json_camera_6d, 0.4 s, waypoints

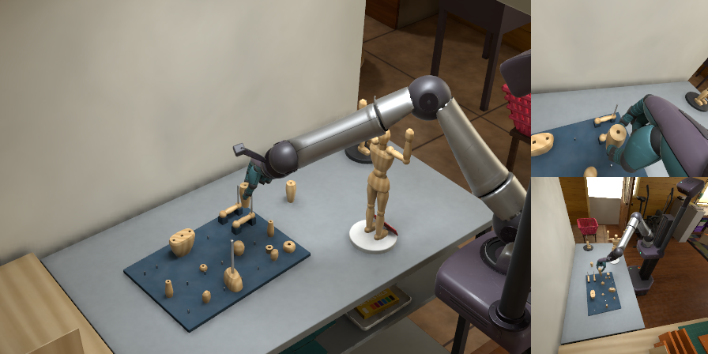R -49 33 2117, -39 73 56, -1 -61 79, 13, tips 15 27 124, 15 66 125, 6 45 63, -10 43 56, -22 42 51. Base. Camera 1517, 0 -79 -61
{"arm": {"position": [-0.049, 0.033, 2.117], "rotation": [-0.922, -0.298, -0.246, -0.014, -0.610, 0.792], "gripper": 0.013, "thumb": [0.015, 0.027, 0.124], "index": [0.015, 0.066, 0.125], "middle": [0.006, 0.045, 0.063], "ring": [-0.010, 0.043, 0.056], "little": [-0.022, 0.042, 0.051]}, "base": [0.000, 0.000, 0.000]}

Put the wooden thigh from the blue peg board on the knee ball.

{"arm": {"position": [0.021, -0.061, 2.154], "rotation": [-0.889, -0.456, -0.033, 0.273, -0.587, 0.762], "gripper": 0.000, "thumb": [0.016, 0.040, 0.120], "index": [0.017, 0.053, 0.121], "middle": [0.006, 0.045, 0.063], "ring": [-0.011, 0.044, 0.055], "little": [-0.022, 0.042, 0.051]}, "base": [0.000, 0.000, 0.000]}
